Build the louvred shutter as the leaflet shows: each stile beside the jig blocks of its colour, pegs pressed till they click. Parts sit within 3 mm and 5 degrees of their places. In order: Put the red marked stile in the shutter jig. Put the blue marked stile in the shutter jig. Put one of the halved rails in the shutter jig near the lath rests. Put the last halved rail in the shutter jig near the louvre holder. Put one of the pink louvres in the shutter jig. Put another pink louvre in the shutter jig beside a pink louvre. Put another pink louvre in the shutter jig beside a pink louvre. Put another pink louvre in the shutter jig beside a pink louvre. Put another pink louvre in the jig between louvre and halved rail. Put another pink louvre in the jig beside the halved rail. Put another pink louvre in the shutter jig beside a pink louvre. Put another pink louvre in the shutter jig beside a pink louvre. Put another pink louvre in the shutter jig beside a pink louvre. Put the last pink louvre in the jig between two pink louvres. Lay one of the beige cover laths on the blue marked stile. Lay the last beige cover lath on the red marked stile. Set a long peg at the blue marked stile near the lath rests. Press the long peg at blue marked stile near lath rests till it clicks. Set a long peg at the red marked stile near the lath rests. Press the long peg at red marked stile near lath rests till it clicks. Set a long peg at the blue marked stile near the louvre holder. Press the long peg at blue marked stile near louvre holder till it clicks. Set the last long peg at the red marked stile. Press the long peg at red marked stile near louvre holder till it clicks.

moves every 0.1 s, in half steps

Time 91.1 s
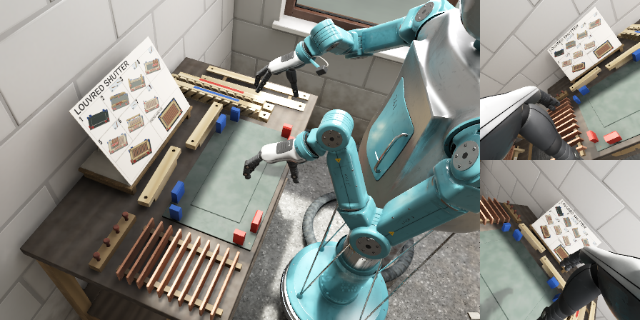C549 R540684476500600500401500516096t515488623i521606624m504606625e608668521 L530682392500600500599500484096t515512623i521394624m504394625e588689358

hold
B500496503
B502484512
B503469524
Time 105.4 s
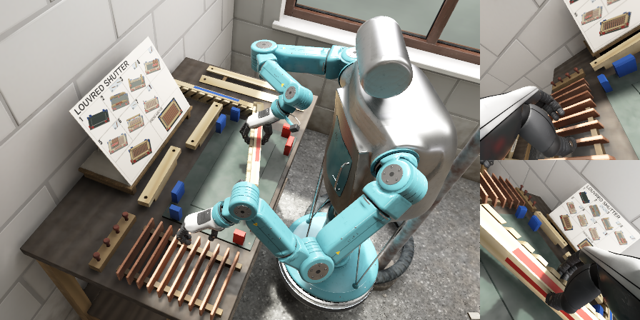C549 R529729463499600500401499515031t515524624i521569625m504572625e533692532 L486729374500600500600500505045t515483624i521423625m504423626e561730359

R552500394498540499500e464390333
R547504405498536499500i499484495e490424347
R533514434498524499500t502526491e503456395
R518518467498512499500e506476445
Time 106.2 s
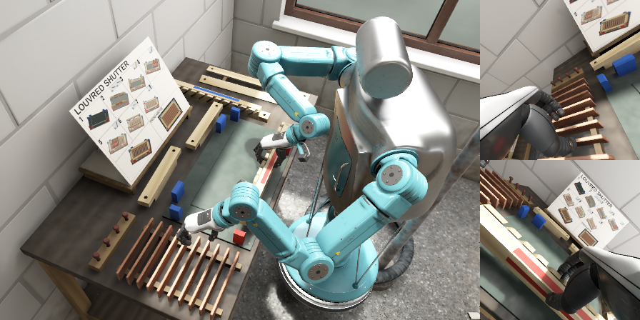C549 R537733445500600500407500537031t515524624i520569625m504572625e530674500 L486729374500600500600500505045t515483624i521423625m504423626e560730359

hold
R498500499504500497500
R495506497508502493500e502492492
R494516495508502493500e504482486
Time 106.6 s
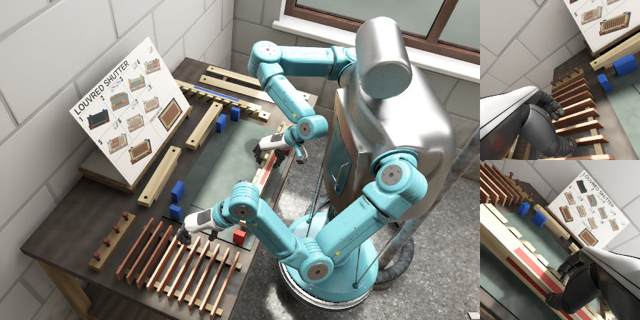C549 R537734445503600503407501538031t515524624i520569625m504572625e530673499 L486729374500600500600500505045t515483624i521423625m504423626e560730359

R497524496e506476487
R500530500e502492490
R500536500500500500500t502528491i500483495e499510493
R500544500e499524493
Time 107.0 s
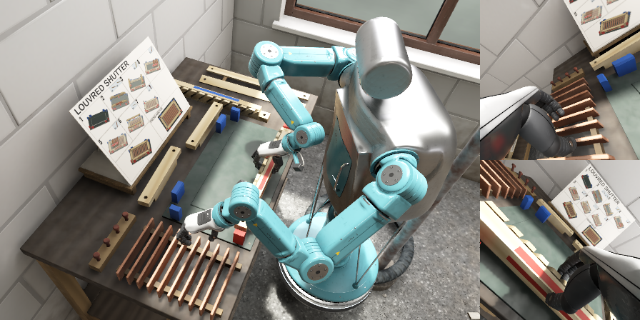C549 R536741445504600504407502538031t515524624i520569625m504572625e530672496 L486729374500600500600500505045t515483624i521423625m504423626e560730359

R500548500e498536495
R503542499e497544496
R505538498e498546499
R502530496t504529490i500482495e501540498
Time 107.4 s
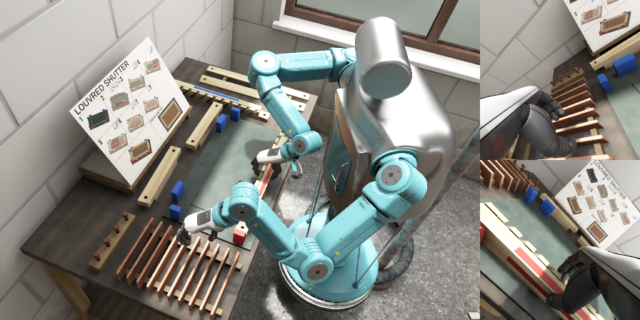C549 R537748445504600505407502538031t514524624i521569625m504572625e530680496 L486729374500600500600500505045t515483624i521423625m504423626e560730359

R505508498e502526501
hold
R500502500
hold
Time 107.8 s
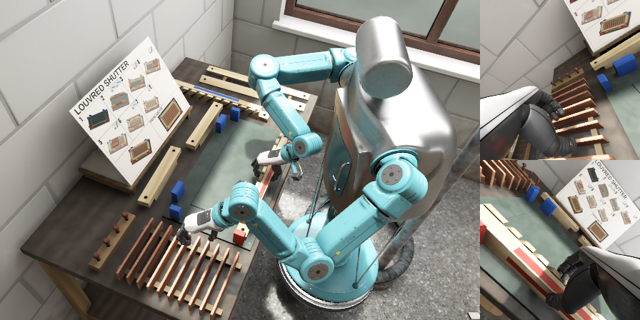C549 R537750444504600505407502538031t515524624i521569625m504572625e530683496 L486729373500600500600500505045t515483624i521423625m504423626e561730359

hold
Rt501519495i499488497m500494499
Rt500504499i500497499m500498499
Rt500499500i500501500m500501500
Rt500499500i500501500m500501500
Rt500499500i500502500m500502500
Rt500498500i500502500m500503500
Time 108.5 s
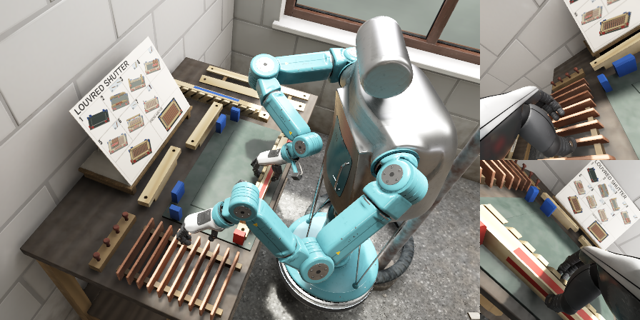C549 R537750444504600504407502538036t515522624i521572625m504574625e530683496 L486729374500600500600500505045t515483624i521423625m504423626e561730359

Rt500492500i500506500m500507500
Ri500507500
Rt500495500i500505500m500503500
Ri500502500m500499500
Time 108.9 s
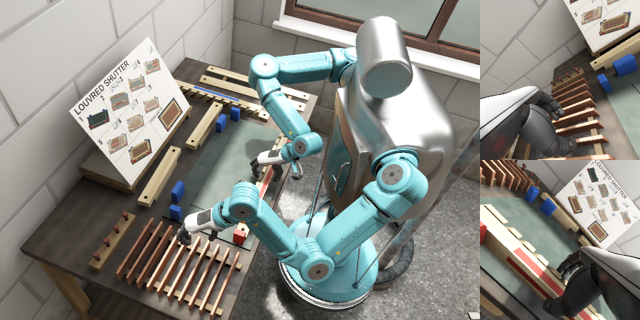C549 R537750444504600504407502538049t515515624i521578625m504580625e530683496 L486729374500600500600500505045t515483624i521423625m504423626e561730359

hold
hold
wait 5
R504498497e500510500
R506498496e501516498
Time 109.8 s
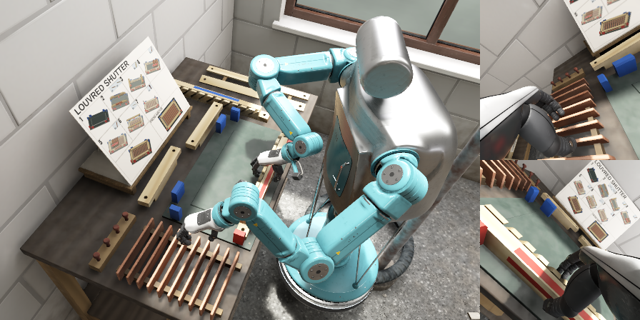C549 R538749444504600504407502538049t515515624i521579625m504578625e530684496 L486729374500600500600500505045t515483624i521423625m504423626e561730359

R508500497
R505498498
R500486500
R492472507500498500500t500499500i500501500m500501500e496460509
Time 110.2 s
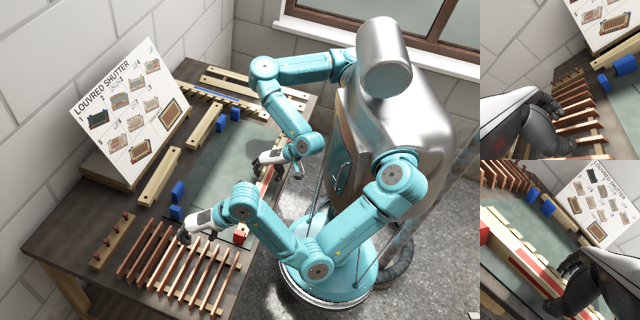C549 R538748444504600504407502538049t515515624i521579625m504579625e530685496 L486729374500600500600500505045t515483624i521423625m504423626e561730359

R481454526500492500500e495434533
R470448550501482503500
R455464581500468504500
R443486601500460504500
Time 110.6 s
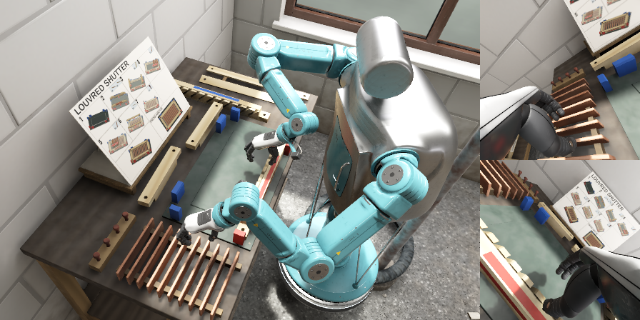C549 R532740453501600505403500526050t515514624i521579625m504580625e529673509 L486729373500600500600500505045t515483624i521423625m504423626e561730359

R436496611499456506500e531470672
R436496611499456506500e555476674
R440496613499456506500e580488677
R441496616499454506500e607502677
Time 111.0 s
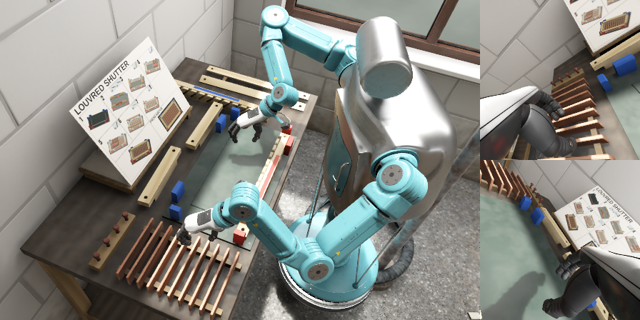C549 R518739479495600503401496490051t515514624i521579625m504580625e539669546 L486729373500600500600500505045t515483624i521423625m504423626e561730359

R444496619497452507500e631512662
R450496620497452507500e642518636
R458498613497452507500e632518600
R462498604496454505500
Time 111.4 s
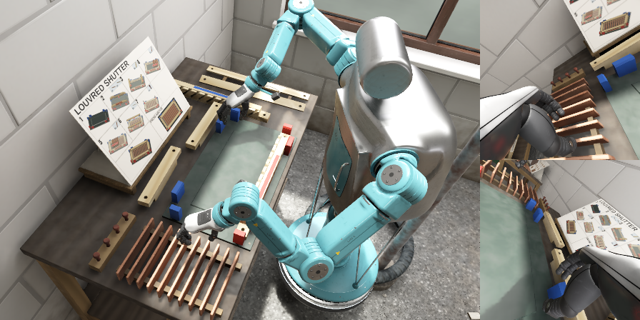C549 R508738503490600499410491457051t515514624i521579625m504580625e566672573 L486729374500600500600500505045t515483624i521423625m504423626e560730359

R467496593496458505500
R472496582496464505500
R476498575496466505500
R476498575496466503500e528524511 Le502500501
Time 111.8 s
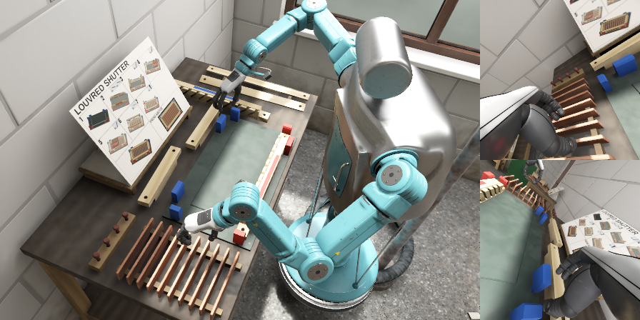C549 R502738520489599492424487436051t515514624i521579625m504580625e580675580 L486729373500600500600500505045t515483624i521423625m504423626e560730359

R477498577496464503500e517524506
R478498578496464503500e504522500
R478496580496462503500e486516496
R477498591495456502500e468514489
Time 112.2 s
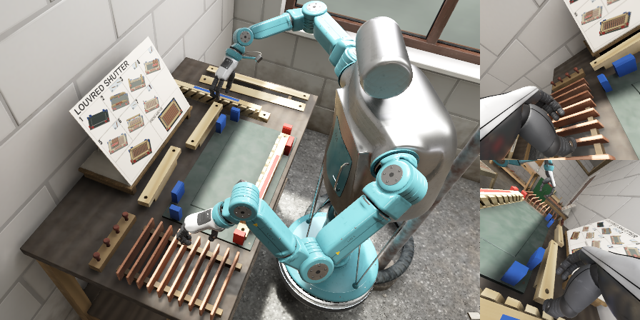C549 R498737534490599488440484422051t515514624i521579625m504580625e582680581 L486729374500600500600500505045t515483624i521423625m504423626e560730359

R477496591494454504500
R482496571494464504500
R488498543496478503500
R494500517
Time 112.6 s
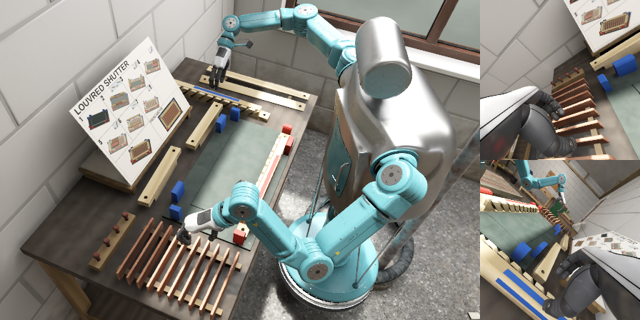C549 R494737549492598480462479410051t515514624i521580625m504580625e573681578 L486729374500600500600500505045t515483624i521423625m504423626e560730359

hold
R500500500
hold
hold
R499508502
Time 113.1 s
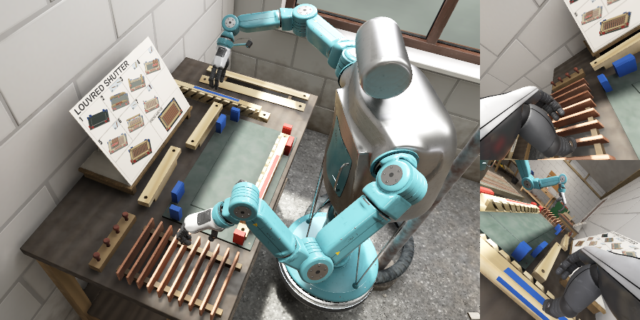C549 R494737549492598481463479410051t515514624i521580625m504580625e573681577 L486729374500600500600500505045t515483624i521423625m504423626e560730359

R496520503
R492534503
R492546503
R495546502501498498500
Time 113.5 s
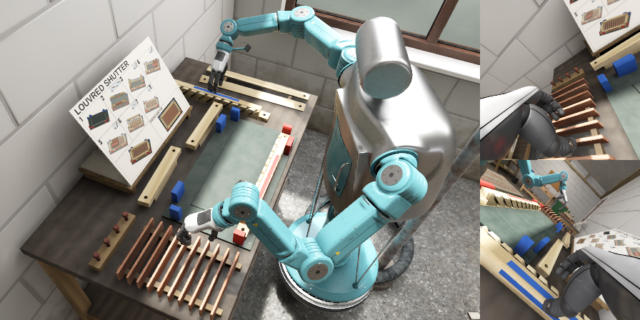C549 R493743550492598481463479410051t515514624i521580625m504580625e570684576 L486729373500600500600500505045t515483624i521423625m504423626e560730359

R497538501
R500530500500500500500
R500524500
R503516508
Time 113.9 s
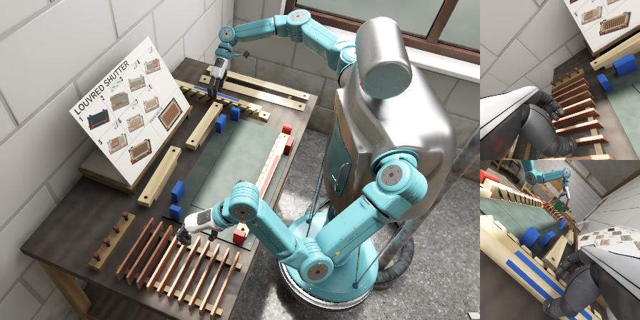C549 R493750550493598481463479409051t515514624i521580625m504580625e568686575 L486729374500600500600500505045t515483624i521423625m504423626e560730359

R505508513
R508504519i500499500m500499500
R510504525
R507494519m500496500
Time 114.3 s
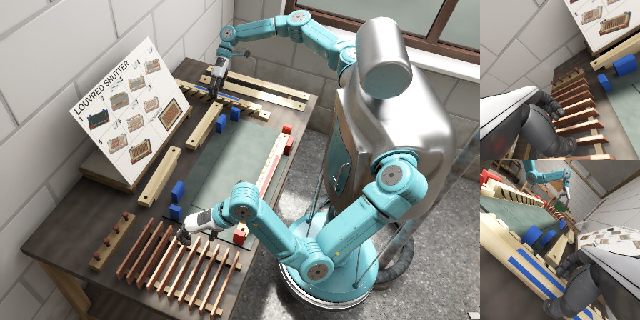C549 R494750553492598480463479409053t515514624i521580625m504583625e569687575 L486729373500600500600500505045t515483624i521423625m504423626e560730359

R504478506i500498500
R500456496507500503500m499495500
R500440491516502508500
R501452489527504513500i500501500m500501500
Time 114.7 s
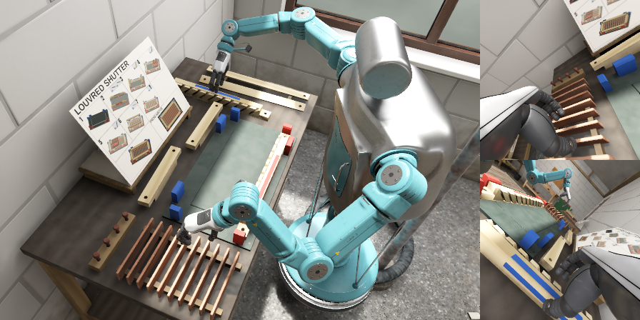C549 R494743553490598486463483409049t515514624i521579625m504578625e573683578 L486729374500600500600500505045t515483624i521423625m504423626e560730359

R502480487533504518500i500501500
R501498489533502520500
R500500491524502516500
R501500494514500509500
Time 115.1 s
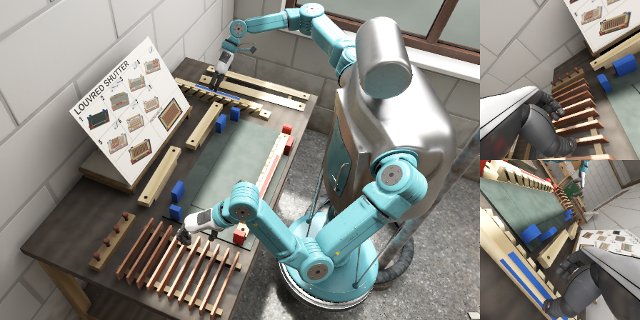C549 R493740552479597506462497407051t515514624i521579625m504580625e580681580 L486729374500600500600500505045t515483624i521423625m504423626e560730359

hold
hold
R499516497500502500500t501501500i500499500m500499500
R497532492t501503500i500498500
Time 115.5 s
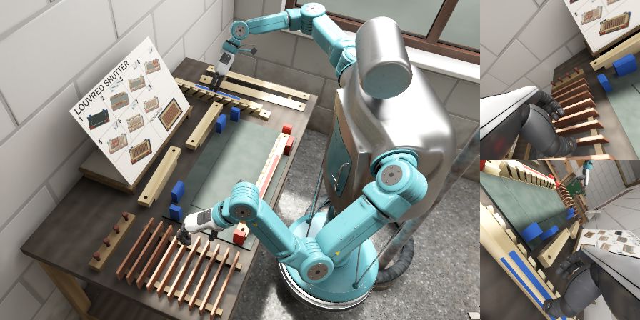C549 R493741551476597510462500408050t515514624i521579625m504580625e580681580 L486729374500600500600500505045t515483624i521423625m504423626e560730359

R497546492t501514498i500491499m500495499
R496550494t500504500i500495500m500495500
R499544497t500507500i500492500m500491500
R500530500t500501501i500496501m500496501
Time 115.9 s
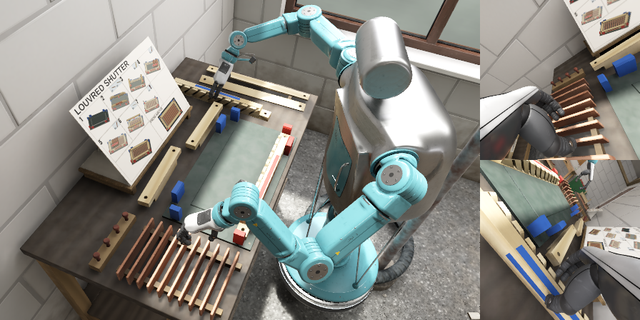C549 R493750550477597510462500408037t515521624i521573625m504574625e578683580 L486729374500600500600500505045t515483624i521423625m504423626e560730359

R500514500i500501500m500495500
Rt501509498i500493498m500497499
Rt502525492i499483495m500492497
Rt504539484i499473491m500487495
Rm500486495
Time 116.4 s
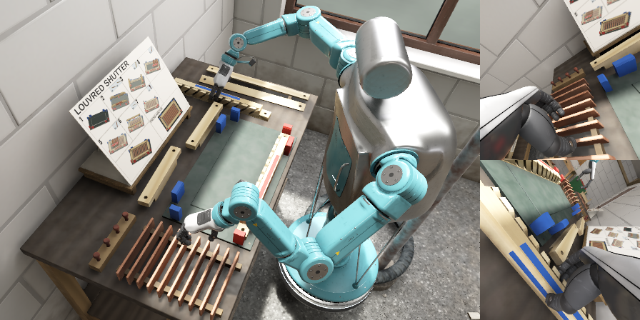C549 R493752550476597510462500408032t515525624i521571625m504572625e577684579 L486729374500600500600500505045t515483624i521423625m504423626e560730359

R500492500t504539484i499472490m501485495
R500476500
R513454491500498500500t504537485i499473491
R540438477500492500500t504535487i499476493m500487496
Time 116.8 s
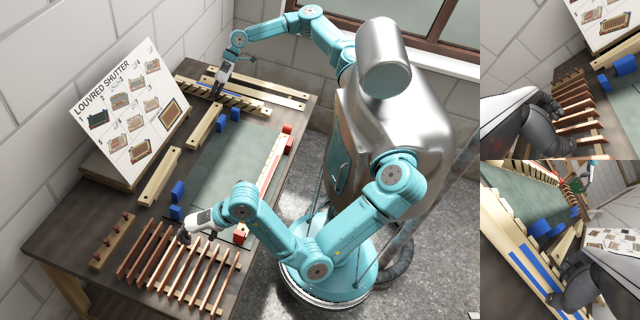C549 R495746549477597510463500407032t515524624i521570625m505571625e579683580 L486729374500600500600500505045t515483624i521423625m504423626e560730359

R570432464500486500500t503532488i499478493m500489496
R591436452500480500500t503529490i499480494m500490497
R603442445500478500500t502526491i500482495m500491497
R609444443500476500500t502525492i500483495
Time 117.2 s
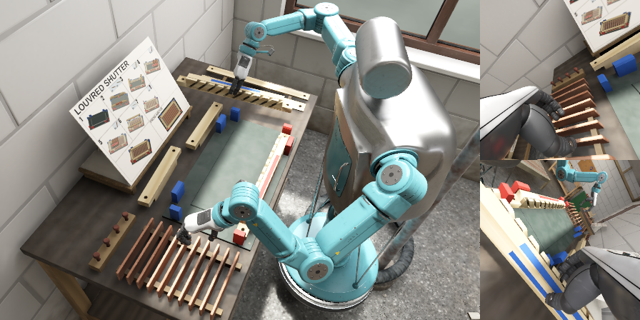C549 R511735540475597507474501404032t515524624i520571625m504571625e593682584 L486729374500600500600500505045t515483624i521423625m504423626e560730359

R609446439498474499500t502523493i500484496m500492498
R604448434498472499500
R586452421499464497500
R558460401499450497500t501524493m500491497
